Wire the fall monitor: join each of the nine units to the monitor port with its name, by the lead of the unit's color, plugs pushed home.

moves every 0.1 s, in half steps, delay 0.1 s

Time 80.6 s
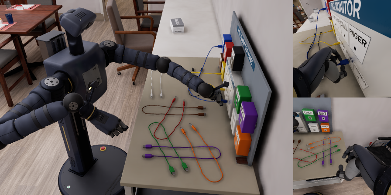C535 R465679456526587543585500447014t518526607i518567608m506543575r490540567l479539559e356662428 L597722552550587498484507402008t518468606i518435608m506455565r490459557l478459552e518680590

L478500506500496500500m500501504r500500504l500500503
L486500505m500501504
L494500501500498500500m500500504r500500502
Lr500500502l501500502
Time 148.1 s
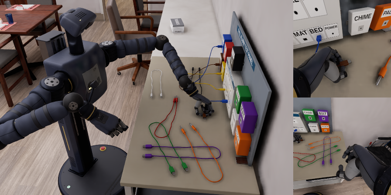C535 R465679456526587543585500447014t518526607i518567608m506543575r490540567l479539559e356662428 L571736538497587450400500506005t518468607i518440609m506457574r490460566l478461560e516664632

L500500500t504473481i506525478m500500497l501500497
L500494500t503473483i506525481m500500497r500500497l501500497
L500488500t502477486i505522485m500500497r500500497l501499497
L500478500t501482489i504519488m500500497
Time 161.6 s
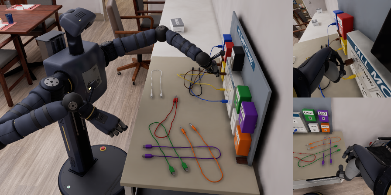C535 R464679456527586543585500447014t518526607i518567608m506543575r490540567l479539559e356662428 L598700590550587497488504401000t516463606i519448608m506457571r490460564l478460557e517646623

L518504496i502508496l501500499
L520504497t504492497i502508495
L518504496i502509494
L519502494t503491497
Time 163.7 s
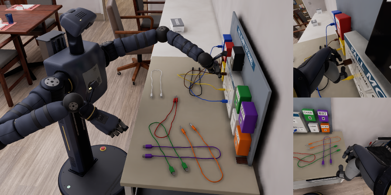C535 R465679456526587543585500447014t518526607i518567608m506543575r490540567l479539559e356662428 L601700590550587497488504401010t518471607i518435608m506456574r490460566l478460558e518646622

L496496502i500501500l501501501
R498500499 L480478500
L462458501
L452450504500510500500
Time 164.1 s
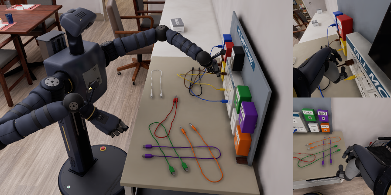C535 R465679456526587543585500447014t518526607i518567608m506543575r490540567l479539559e356662428 L598697590550587497488504401010t517471607i518435608m506456574r490460566l479461559e517645623

L449452505500524500500t500503500i500497500
L443456503499538502500e463478580
L434460501499548502500
L428462496499552502500
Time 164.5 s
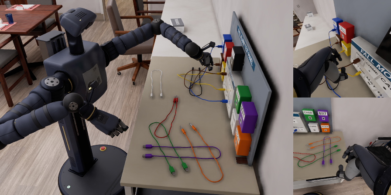C535 R465679456526586543585500447014t518526607i518567608m506543575r490540567l479539559e356662428 L586687591548587487467504406014t517473607i518433608m506456574r490460566l479461559e511640637

L423466493499554502500
L424470491499554502500
L426474489499554502500
L425476487499554502500
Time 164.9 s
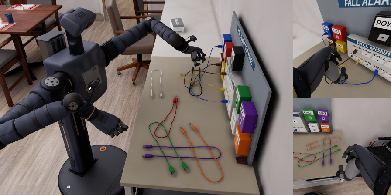C535 R465679456526586543585500447014t518526607i518567608m506543575r490540567l479539559e356662428 L569680588538587468433503426014t517474607i518432608m506456574r490460566l479461559e500643656

L425476487499554502500
L425478487499554502500
L424480485499554502500
L424484481499554502500
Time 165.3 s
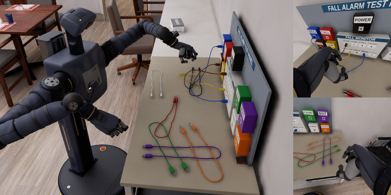C535 R465679456526586543585500447014t518526607i518567608m506543575r490540567l479539559e356662428 L552675585522587456409502459014t517474607i518432608m506456574r490460566l479461559e490652668

L426488475499554502500
L430496467500554503500
L433504460500554503500
L440516453500554503500
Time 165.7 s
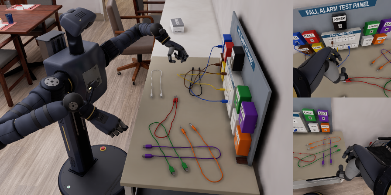C535 R464679456526587543585500447014t518526607i518567608m506543575r490540567l479539559e356662428 L535673578502587451400501498014t517474607i518432608m506456574r490460566l479461559e483658674

L448524449499552502500
L457528451499546502500
L467526458500538503500
L484516475499522502500
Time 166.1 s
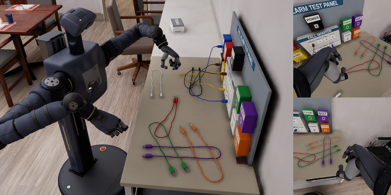C535 R465679456526587543585500447014t518526607i518567608m506543575r490540567l479539559e356662428 L524678568483587453406500534014t517474607i518432608m506456574r490460566l479461559e483658674

L496504492499508502500
hold
hold
B500500501
L500500500 B500500507
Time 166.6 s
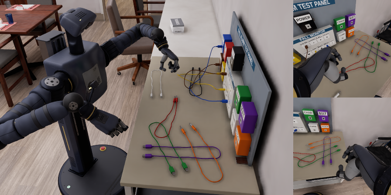C535 R465679456526587543585500447014t518526607i518567608m506543575r490540567l479539559e356662428 L522679566479587454409499541014t517474607i518432608m506456574r490460566l479461559e485657673

B500500519
L500500503 B500500534
R502500504 B500500546
L499500504 B500500556
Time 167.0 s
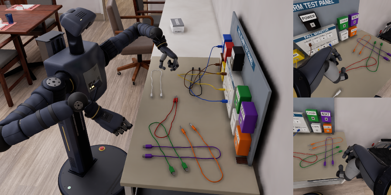C535 R470679460524586544587500452014t517526607i518567608m506543575r490540567l479539559e363662426 L522679572482587453407499536014t517474607i518432608m506456574r490460566l479461559e479658677

R502500501 B500500565
L499500502 B500500571
R502498501 B500500574
B500500575
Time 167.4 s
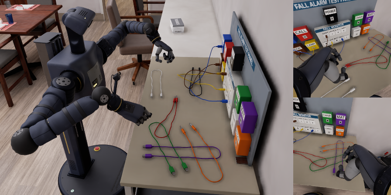C535 R488679476515586548595500469014t518526607i518567608m506543575r490540567l479539559e390662422 L518679596491587451401499517014t517474607i518432608m506456574r490460566l479461559e455658691

B500500573
B500500569
R498500499 B500500562
B500500553
